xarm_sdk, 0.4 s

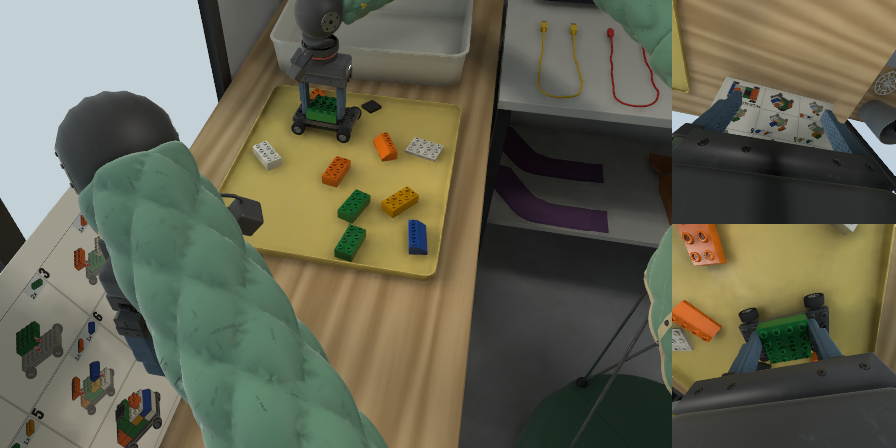R 781 -348 59, 0 -1 -100, 99 -11 0, 62. L 774 321 288, 0 0 -100, 0 100 0, 110. Camera 539 631 780, 15 -67 -73, -98 -20 -3
right.set_servo_cartesian([780.5, -347.8, 58.7, 179.9, 0.3, 83.8])
right.set_gripper_position(482)
left.set_servo_cartesian([774.0, 321.4, 288.1, 179.9, -0.1, -180.0])
left.set_gripper_position(850)

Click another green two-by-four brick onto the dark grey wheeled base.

right.set_servo_cartesian([780.3, -349.6, 50.4, 179.9, 0.2, 83.8])
right.set_gripper_position(389)
left.set_servo_cartesian([774.1, 321.9, 287.8, 179.9, -0.1, -180.0])
